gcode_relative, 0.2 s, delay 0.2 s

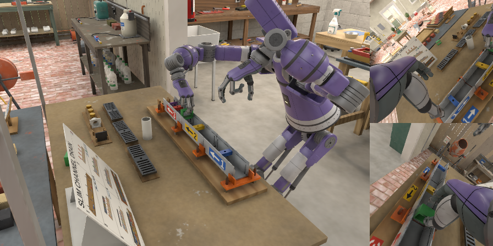R 561 0 135, 0 1 -100, -15 99 1, 19, tips 15 29 125, 24 63 125, 6 63 125, -10 43 56. L 477 324 318, 0 0 -100, -99 17 0, 78, tips 15 0 124, 24 -93 125, 6 -93 125, -10 -40 66. Base. Camera 908 1190 728, -24 -85 -47, -96 27 0

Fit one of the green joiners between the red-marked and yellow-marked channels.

T1 G91 G1 X-0.5 Y0.2 Z-10.7 A0.0 B0.0 C0.0 S4.5
T2 G91 G1 X0.0 Y0.0 Z0.0 A0.0 B0.0 C0.0 S78.5
